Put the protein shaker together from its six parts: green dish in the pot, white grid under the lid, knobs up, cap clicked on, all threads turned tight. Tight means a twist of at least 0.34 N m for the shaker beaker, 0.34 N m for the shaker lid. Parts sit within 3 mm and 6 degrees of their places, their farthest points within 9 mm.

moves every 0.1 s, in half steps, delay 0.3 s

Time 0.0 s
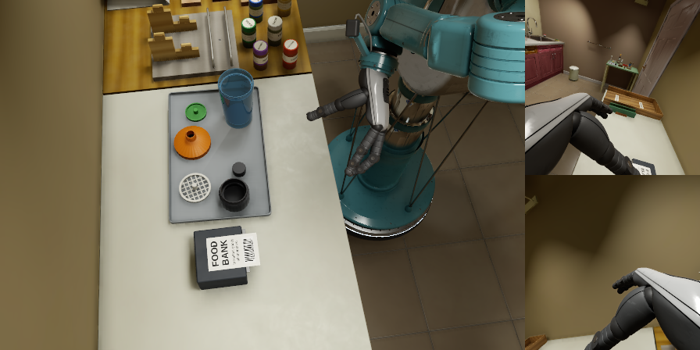C564 R499685468483529406406465506096t515488623i521606624m504606625e580702560 L532676355428559463446487583096t515512623i521394624m504394625e574606344

hold
B500504500
B500514500
B500527500
B500539500
B500549500
B500556500
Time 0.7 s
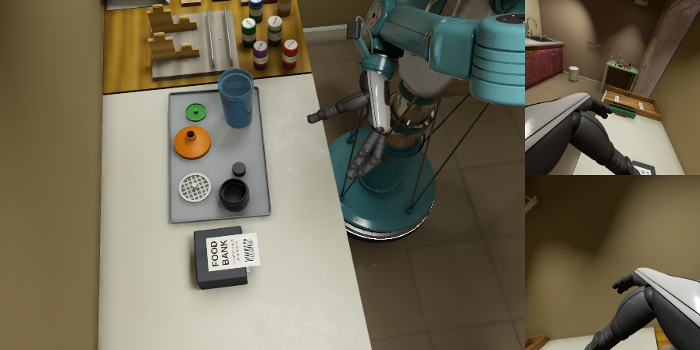C564 R500685463484528406406465506096t515488623i521606624m504606625e580702554 L533675350428558463446487583096t515512623i521394624m504394625e575606338

B500560501
B500560501
B500557500
B500550500
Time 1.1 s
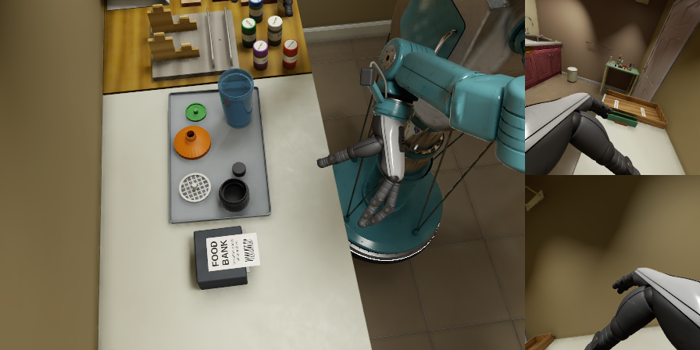C564 R503685438484529406406465506096t515488623i521606624m504606625e584702530 L537676326428559463446487583096t515512623i521394624m504394625e579606314

B500541500
B500531500
B500518500
hold
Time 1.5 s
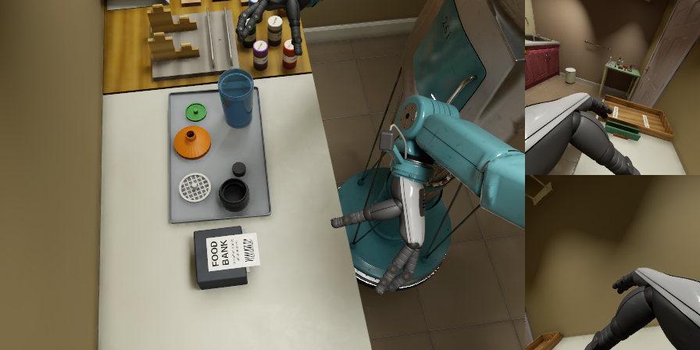C564 R507685415484529406406465506096t515488623i521606624m504606625e587702507 L540676302428559463446486583096t515512623i521394624m504394625e583606291

hold
hold
hold
hold
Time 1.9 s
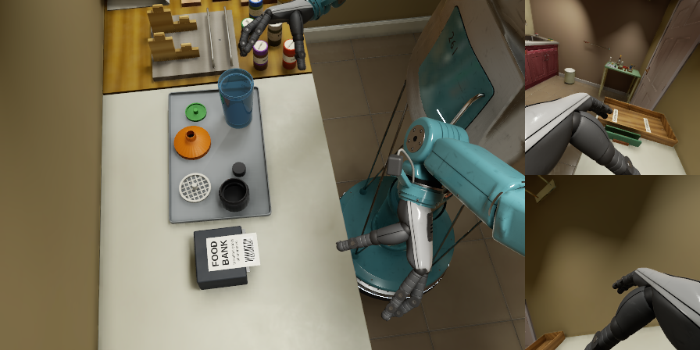C564 R508685411484529406406465506096t515488623i521606624m504606625e588702502 L541676298428559463446487583096t515512623i521394624m504394625e583606286

hold
hold
hold
L501500497
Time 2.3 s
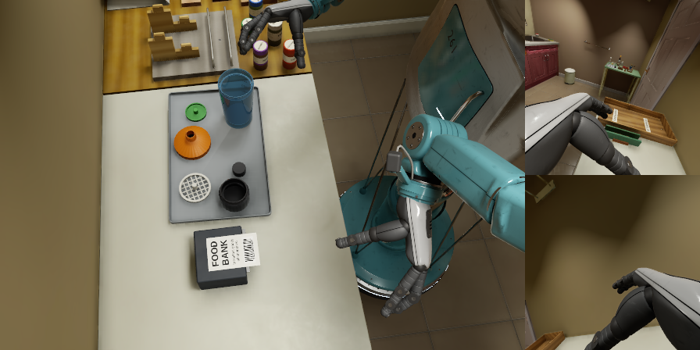C564 R508685411484529406406465506096t515488623i521606624m504606625e588702503 L541676298428559463446487583096t515512623i521394624m504394625e583606287

L505504493503496501500
L510508489509490500500e513496494
L518512482514482502500e521490492
L526514476520474504500e530490488
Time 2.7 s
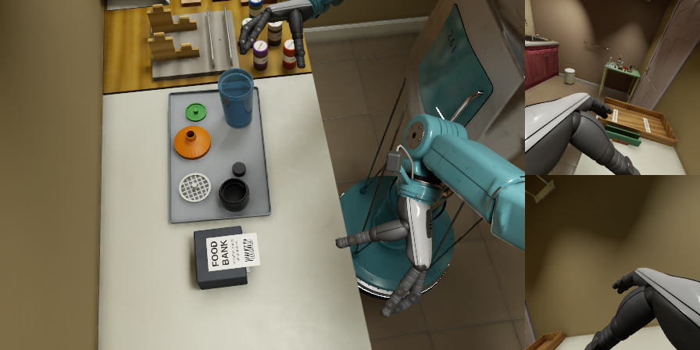C564 R508685411484529406406465506096t515488623i521606624m504606625e588702503 L541676298428559463445486583096t515512623i521394624m504394625e584606286

L534520473525468506500e538492482
L538526473532462507500e546492480
L544532477537454509500e553496477
L548536484544446512500e560502473
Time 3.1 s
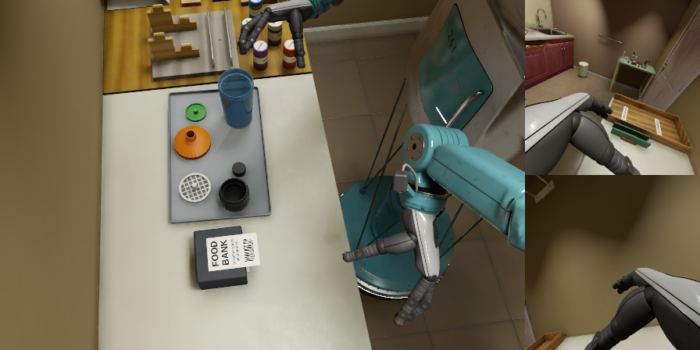C564 R508685411484529406406465506096t515488623i521606624m504606625e588702503 L547679293433562459432474569096t515512623i521394624m504394625e590604283

L547540495550438516500e566504471
L543542511558432519500e571508473
L535542527564426523500e575518471
L522538545570420526500e575528471
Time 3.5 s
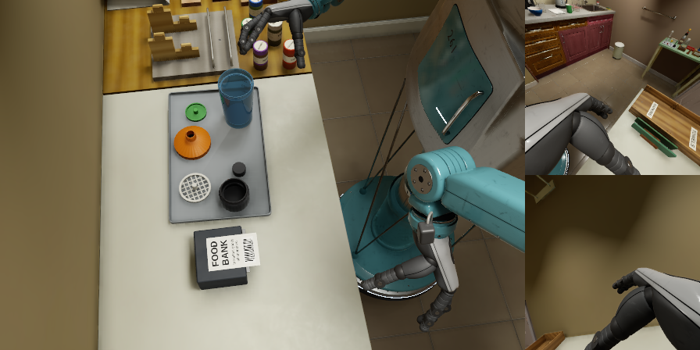C564 R508685411484529406406465506096t515488623i521606624m504606625e588702503 L557687289444570456417451526096t515512623i521394624m504394625e602604278

L504530560575416526500e571536473
L484518569581412526500e568548474
L464504577587408525500e562558477
L442486579592406520500e551568478
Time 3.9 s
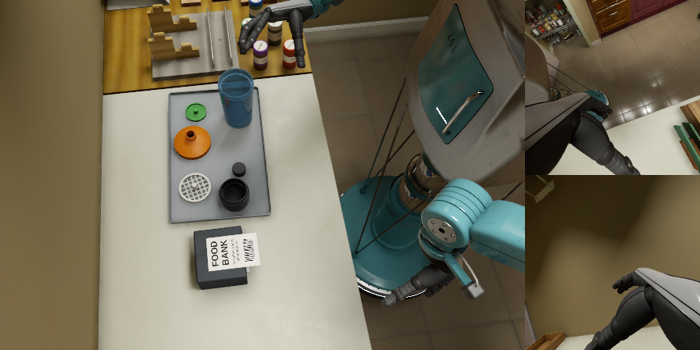C564 R508685411484529406406465506096t515488623i521606624m504606625e588702503 L562696298454581465435442451096t515512623i521394624m504394625e618609272

L426468573595408517500e537578480
L412454562597410513500e527580483
L404444546599414508500e515582486
L401440530600418501500e499580489
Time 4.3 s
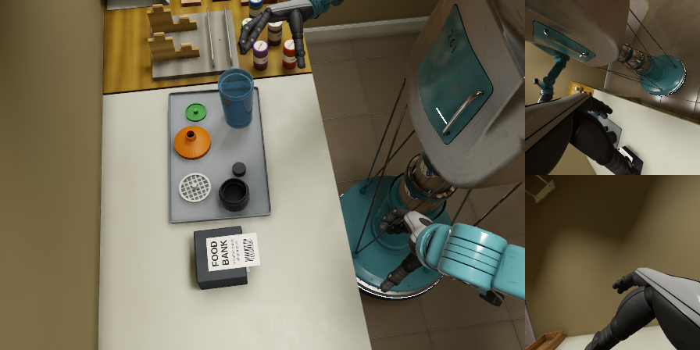C564 R508685411484529406406465506096t515488623i521606624m504606625e588702503 L551694316456589492496490401096t515512623i521394624m504394625e629623267

L400442517601424494500e482576491
L401452507599432488500e468574493
L407466500592436483500e458570500
L412478498584442477500e448556503
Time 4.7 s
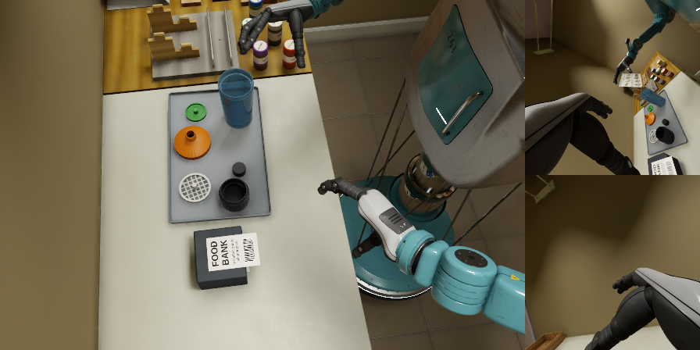C564 R508685411484529406406465506096t515488623i521606624m504606625e588702503 L531681324450582529552555435096t515512623i521394624m504394625e629640265

L417492498578448474500e440542504
L424502499571454473500e437534508
L435514502563458470500e438524510
L444526504553462468500e439516511
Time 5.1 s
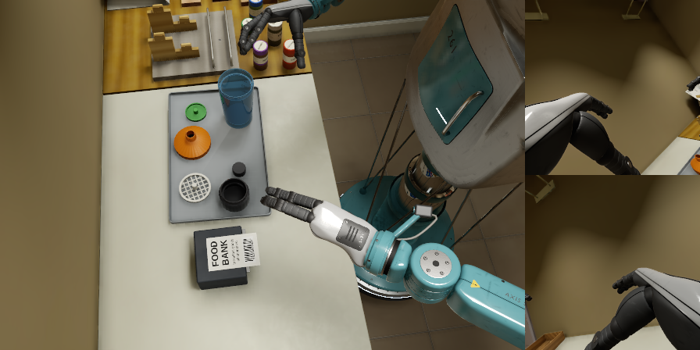C564 R508685411484529406406465506096t515488623i521606624m504606625e588702503 L512676325444564553577564505096t515512623i521394624m504394625e619652265

L454530506543464469500e442508512
L463532506535468470500e444500513
L470532508527472474500e449494513
L478530506521474474500e455492513
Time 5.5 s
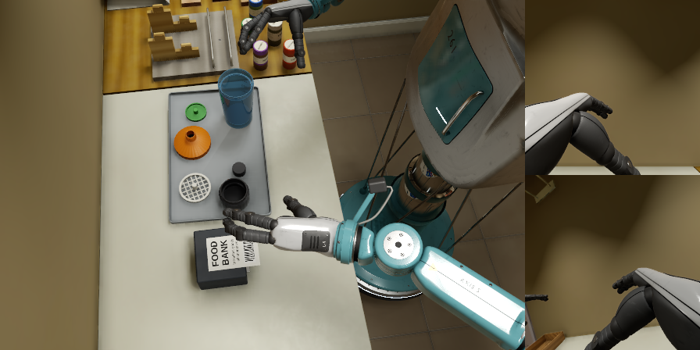C564 R508685411484529406406465506096t515488623i521606624m504606625e588702503 L499680326441554560581533549096t515512623i521394624m504394625e606655267

L484526503516478477500e461490512
L490522503511482481500e468490511
L492518502507484488500e475490508
L496512500505488491500e481490507
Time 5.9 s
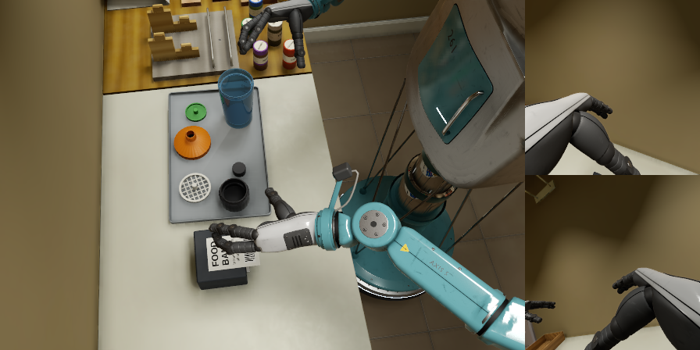C564 R508685411484529406406465506096t515488623i521606624m504606625e588702503 L494686327440555558573509567096t515512623i521394624m504394625e596654270

L497508499501494493500
hold
hold
hold
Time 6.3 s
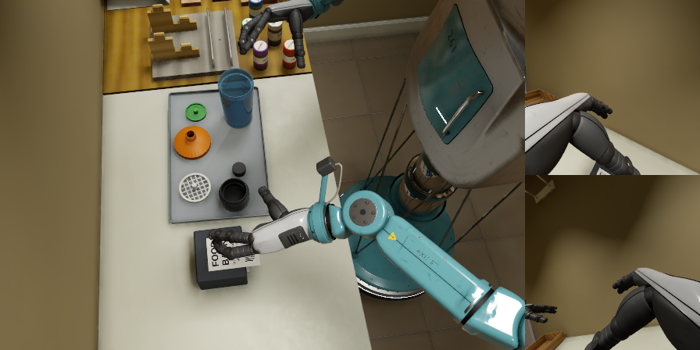C564 R508685411484529406406465506096t515488623i521606624m504606625e588702503 L493689327439557555567500574096t515512623i521394624m504394625e592652271

hold
Ri499500500m500491500
Ri497500500m500470494
Ri495500500m501447474
Ri495500500m502449453
Rm502469457
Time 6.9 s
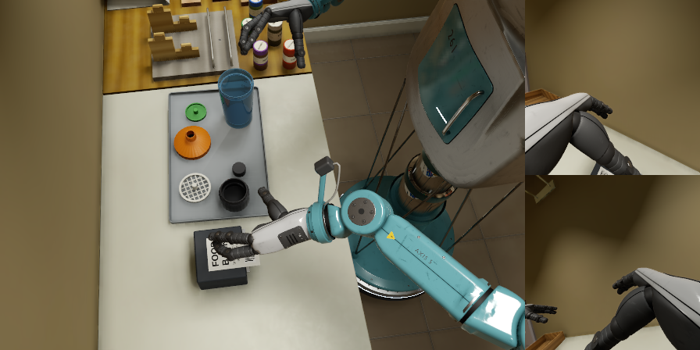C564 R508685411484529406406465506096t515488623i520606624m504595625e588702503 L493689327440558555567500574096t515512623i521394624m504394625e592652271

Rm501490474
hold
hold
hold
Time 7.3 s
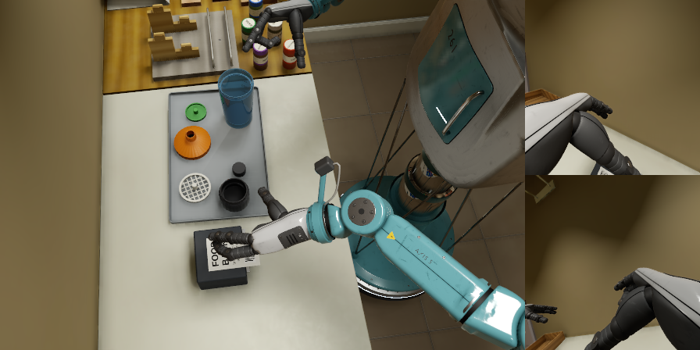C564 R508685411484529406406465506072t515488623i515605624m506544577e588702503 L493689327440558555567500574096t515512623i521394624m504394625e592652271

R480506509505498496500t500503501i500491502
R459510522509494491500t500508502i500486502
R439514534515492489500t500511501i500484501
R426518540520490486500t500512501i500488500
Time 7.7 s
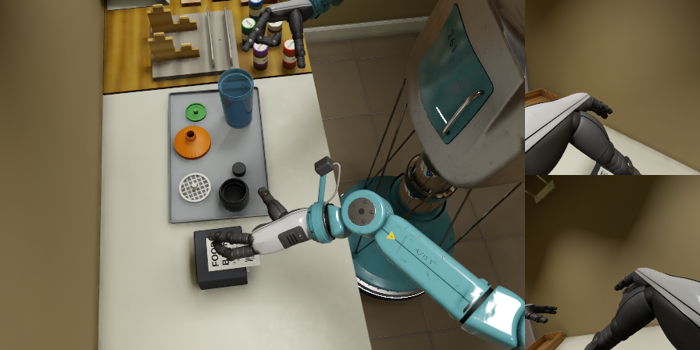C564 R506686411484530406406466505070t515488623i515603624m506544575e587700504 L493689327440558555567500574096t515512623i521394624m504394625e592652271

R421520544522490485500t500510500i500490500
R417518549523492487500t500510500i500495500e428408521 L500500500
R415518549523492487500t500510500i500496500e443452492
R418518546523488487500t500507500i500492499m500500499
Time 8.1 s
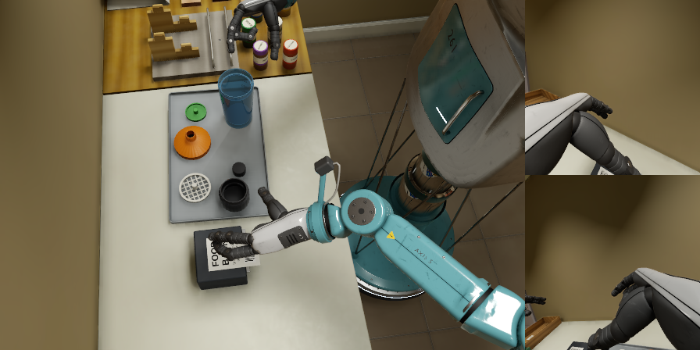C564 R492690419495543410403476494048t515502625i515586626m506544575e570680514 L493689327440558555567500574096t515512623i521394624m504394625e592652271

R419518543523486489500t500498500i500499500
R419518543525486488500t500502500
R419518543526486490500
R421520540524486491500m500500501
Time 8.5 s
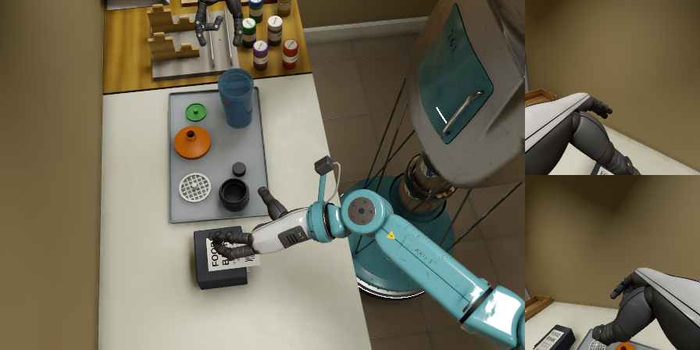C564 R477694429505556417402485485036t515510625i515579625m506544574e561674512 L493689327440558555567500574096t515512623i521394624m504394625e592652271

R434518534521488492500
R449514529517492494500
R471508518512496497500
R490504507
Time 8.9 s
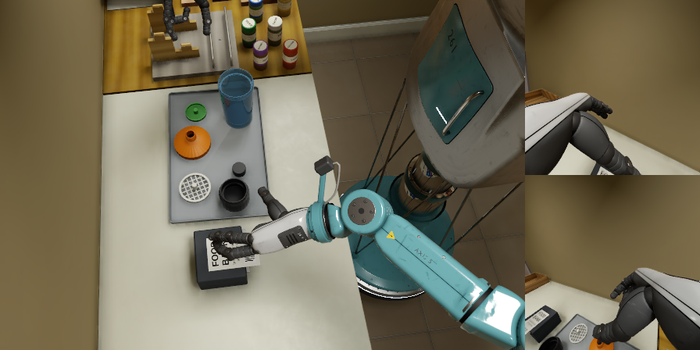C564 R459699438519569430404497471036t515512625i515582626m506543574e543670494 L493689327440558555567500574096t515512623i521394624m504394625e592652272

hold
hold
hold
hold
